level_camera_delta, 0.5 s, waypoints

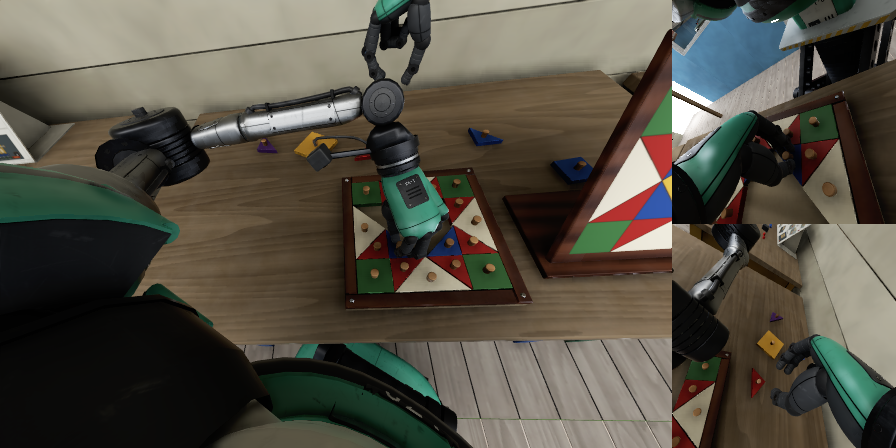R 75 199 412, 1 100 0, -92 1 39, 28, tips 15 25 124, 24 68 125, 6 69 125, -10 40 66, -22 39 60. L 74 361 175, 2 100 -2, -40 3 92, 8, tips 15 -33 124, 24 -56 126, 7 -57 126, -10 -43 57, -22 -41 52. Base. Head 30 48. Camera 402, -9 85 52, 99 11 0

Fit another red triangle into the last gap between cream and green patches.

R499501501t500500500i500501500m500500500r500500500l500500500 L490465510500499501524t500509500i500486499m500487499r500501506l500501504 B500500500
